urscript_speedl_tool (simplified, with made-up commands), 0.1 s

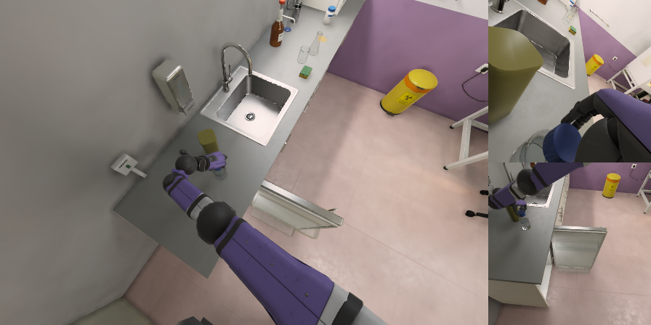R -132 781 312, -1 100 0, 78 1 63, 46, tips 13 15 122, 27 74 123, 8 76 123, -8 29 65, -17 31 57. Base. Camera 1852, 0 92 38, 100 0 0

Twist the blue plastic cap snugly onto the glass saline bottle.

speedl(in_tool([0.010, -0.008, 0.007, 0.01, 0.00, -0.61]), a=5)
rq_move(80)
set_thumb([0.010, -0.066, 0.010])
set_index([0.002, 0.089, 0.000])
set_middle([-0.006, 0.099, 0.000])
set_ring([-0.002, 0.000, 0.039])
set_little([-0.005, 0.010, 0.045])
set_base([0.000, 0.000, 0.00])
